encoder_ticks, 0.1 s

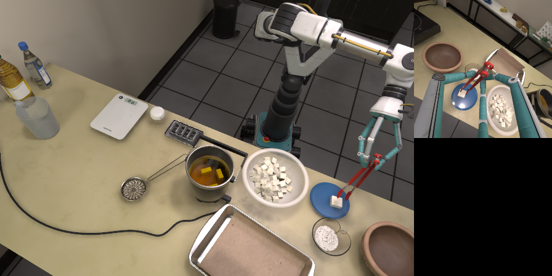R joints 134 -3 -104 67 -97 81 -11, 700 146 286, 75 -14 -65, -18 -98 0, 10, tips 0 -26 199, 4 2 198, -4 2 199. Torso joints 280. Base. Camera 1233 -253 1040, -57 -9 -82, -20 98 3
3573,2009,868,2806,941,2974,1923,10,0,-26,199,4,2,198,-4,2,199,280,0,0,2048

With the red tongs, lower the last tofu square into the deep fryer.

3583,2006,877,2784,949,2982,1900,19,0,-12,195,-15,-8,189,17,-9,188,280,0,0,2048
